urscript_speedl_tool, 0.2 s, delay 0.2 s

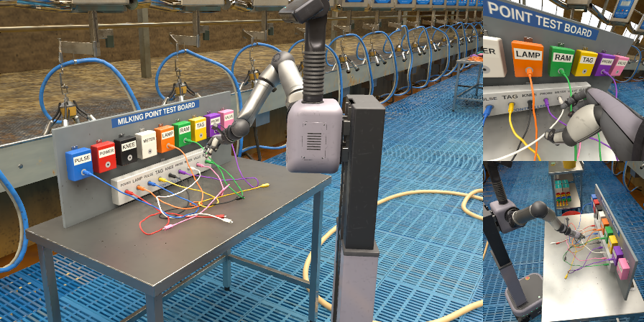R -144 544 1861, -62 78 -7, -20 -7 98, 29, tips 12 11 105, 13 68 105, 5 36 62, -8 34 55. Base. Camera 1530, 0 30 95, 100 0 0

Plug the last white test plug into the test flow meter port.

speedl(in_tool([-0.001, -0.168, 0.050, 0.64, 0.20, -1.08]), a=5)
rq_move(162)
set_thumb([0.000, 0.000, 0.000])
set_index([0.000, 0.000, 0.000])
set_middle([0.000, 0.000, 0.000])
set_ring([0.000, 0.000, 0.000])
set_base([0.000, 0.000, 0.00])
